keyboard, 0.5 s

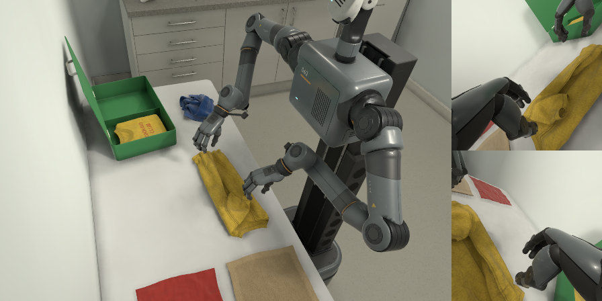R -22 968 1002, -12 99 -11, -66 -16 -73, 41, tips 17 18 124, 26 75 125, 6 75 125, -15 76 121. L 159 970 784, -12 99 -4, 98 13 17, 41, tips 16 -18 124, 26 -75 125, 6 -76 125, -15 -76 121. Base. Camera 1106, 4 70 71, 100 -5 0

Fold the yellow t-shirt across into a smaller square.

R> d10 f1 s79 i4 q17 l2 L> d10 f4 s16 e16 l3 x1 ring 0 1 0
